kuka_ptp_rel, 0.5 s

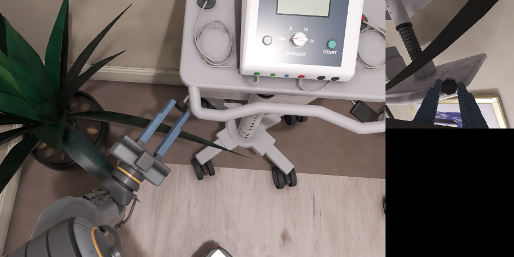R joints 13 49 119 67 -86 18, 587 -377 825, 18 -98 1, 86 16 49, 32. Torso joints 503. Camera 356 -192 1582, 22 -22 -95, -71 -70 0

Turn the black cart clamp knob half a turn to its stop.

PTP_REL {A1 0.02, A2 0.01, A3 -0.03, A4 0.03, A5 0.15, A6 -57.87}
GRIP(0.0)
